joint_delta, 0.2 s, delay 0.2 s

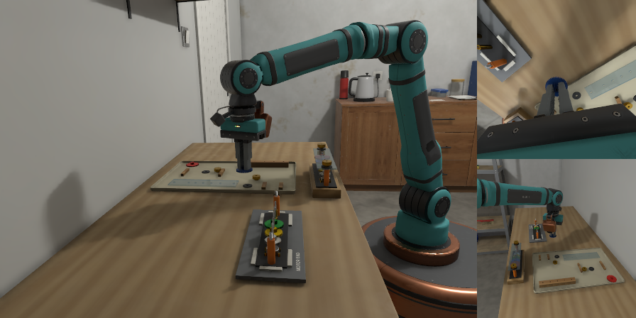R joints -18 15 88 0 78 147, 767 229 905, 0 -1 -100, 78 -62 1, 10. Camera 871 1058 1160, -10 -96 -27, -99 12 -5

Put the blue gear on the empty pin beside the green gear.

R411526463504513592490
